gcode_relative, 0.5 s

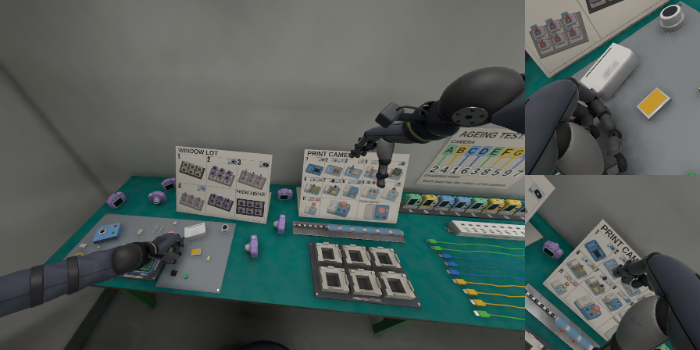R 451 -307 387, 0 0 -100, 100 0 0, 96, tips 15 -12 123, 21 106 124, 4 106 125, -13 107 122, -28 104 102. L 471 264 10, -1 -10 -99, -98 19 0, 2, tips 17 -34 106, 19 -57 108, 7 -43 68, -10 -40 60, -21 -40 54. Base. Camera 135 -9 656, 76 -8 -65, -11 -99 0

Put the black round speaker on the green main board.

T2 G91 G1 X0.1 Y-0.6 Z18.3 A0.0 B0.0 C0.0 S0.6
T2 M100 (middle) 0.0 -1.1 -3.2
T2 M100 (ring) 0.1 -1.6 -2.7
T2 M100 (little) -0.5 -2.1 -3.6
